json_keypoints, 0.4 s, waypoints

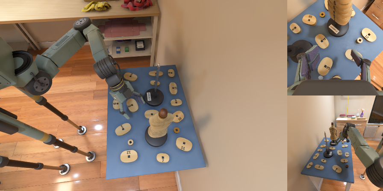R 572 -281 898, 22 -46 -86, -91 -41 -1, 93. Base. Camera 465 -552 1518, 26 44 -86, 87 -49 1
{"arm": {"points": [545.8, -226.1, 1001.7, 622.9, -258.2, 898.8, 520.4, -304.6, 897.9]}, "base": [0.0, 0.0, 0.000]}

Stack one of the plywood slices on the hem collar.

{"arm": {"points": [490.8, -243.9, 966.3, 555.8, -302.7, 863.6, 432.3, -309.0, 863.5]}, "base": [-0.1, 0.2, 0.000]}
